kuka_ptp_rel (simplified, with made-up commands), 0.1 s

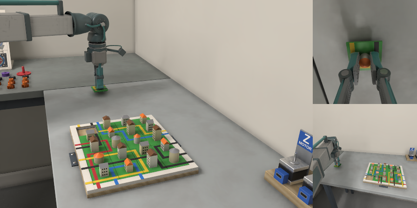R joints -20 89 121 121 0 -89 18, 709 241 40, 0 0 -100, 4 -100 0, 16. Torso joints 594. Base. Camera 522 -851 404, 34 86 -38, 93 -35 2

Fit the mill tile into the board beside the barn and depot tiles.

PTP_REL {A1 0.51, A2 0.95, A3 -2.1, A4 -2.0, A5 0.00, A6 -0.98, A7 -2.58}
GRIP(0.3)
